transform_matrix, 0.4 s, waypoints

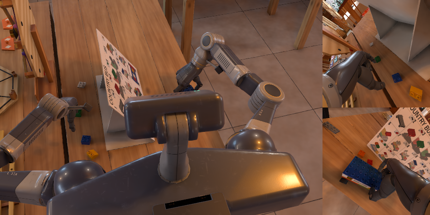R 571 -198 101, 2 -9 -100, -23 97 -9, 36, tips 15 10 113, 16 78 107, 6 45 63, -11 43 56, -22 42 51. L 523 259 112, 0 0 -100, -98 18 0, 48, tips 15 -3 124, 15 -90 125, 6 -43 74, -10 -40 66, -21 -39 59. Base. Camera -319 101 1129, 63 -13 -77, -21 -98 0
right matrix: -0.974 -0.228 0.015 0.571 -0.228 0.970 -0.088 -0.198 0.005 -0.089 -0.996 0.101; gripper: 0.036; thumb: 0.015 0.010 0.113; index: 0.016 0.078 0.107; middle: 0.006 0.045 0.063; ring: -0.011 0.043 0.056; little: -0.022 0.042 0.051
left matrix: -0.175 -0.984 0.000 0.523 -0.984 0.175 0.000 0.259 -0.001 0.000 -1.000 0.112; gripper: 0.048; thumb: 0.015 -0.003 0.124; index: 0.015 -0.090 0.125; middle: 0.006 -0.043 0.074; ring: -0.010 -0.040 0.066; little: -0.021 -0.039 0.059
base: 0.000 0.000 0.000

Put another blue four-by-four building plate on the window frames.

right matrix: -0.973 -0.229 0.016 0.572 -0.229 0.969 -0.089 -0.198 0.005 -0.090 -0.996 0.128; gripper: 0.048; thumb: 0.016 0.003 0.124; index: 0.015 0.090 0.125; middle: 0.006 0.043 0.071; ring: -0.010 0.041 0.061; little: -0.021 0.040 0.056
left gripper: 0.049; middle: 0.006 -0.043 0.073; ring: -0.010 -0.040 0.065; little: -0.020 -0.039 0.059
